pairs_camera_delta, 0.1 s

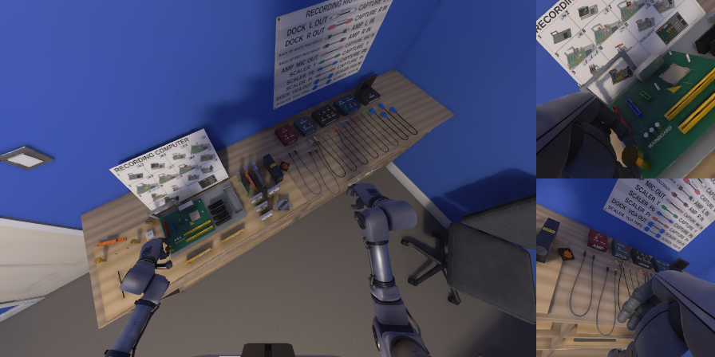R 331 85 706, 0 41 91, -2 -91 41, 32, tips 15 23 124, 23 70 125, 5 70 126, -13 70 122, -33 70 109. L -448 313 794, -1 42 91, 39 84 -39, 9, tips 14 -30 123, 22 -63 125, 5 -44 70, -11 -40 62, -27 -37 56. Base. Head 0 66. Camera 926, 0 -41 -91

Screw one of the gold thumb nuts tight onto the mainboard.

R: position x=+1 y=+0 z=+0 rotation rx=+0.0 ry=+0.1 rz=+0.0 grip=+1 thumb thumb_x=+0 thumb_y=+0 thumb_z=+0 index index_x=+0 index_y=+0 index_z=+0 middle middle_x=+0 middle_y=+0 middle_z=+0 ring ring_x=+0 ring_y=+0 ring_z=+0 little little_x=+0 little_y=+0 little_z=+0 | L: position x=+0 y=-1 z=+0 rotation rx=+0.5 ry=+9.7 rz=+20.3 grip=-9 thumb thumb_x=+2 thumb_y=-11 thumb_z=-3 index index_x=-1 index_y=+15 index_z=-5 middle middle_x=+0 middle_y=+0 middle_z=-3 ring ring_x=+0 ring_y=+0 ring_z=-3 little little_x=+0 little_y=+0 little_z=-2 | base forward=+0 left=+0 turn_left=+0.0
